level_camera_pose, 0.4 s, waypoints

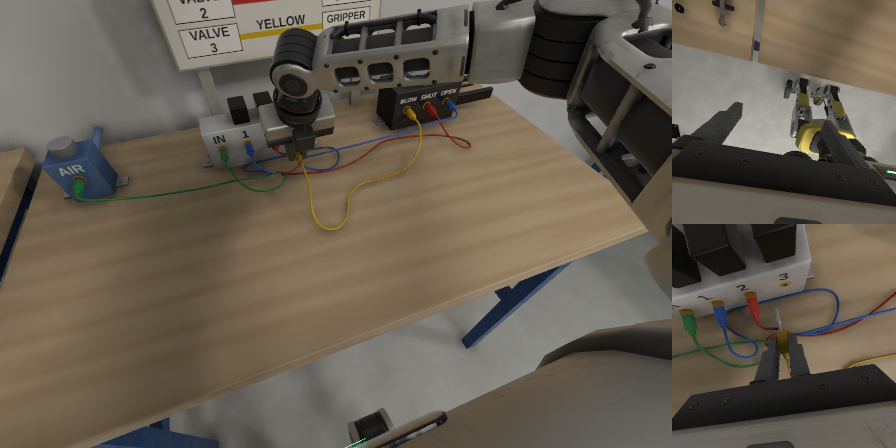R -74 366 464, -13 93 36, 94 0 34, 14. L -315 80 -21, 0 100 0, 94 0 34, 110. Base. Head -20 52. Camera 431, 0 78 62, 100 0 0
R482591366487593536594500534014 L421520245500600500594500534110 B500500500 E500500

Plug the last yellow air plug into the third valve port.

R482592367487593536594500534000
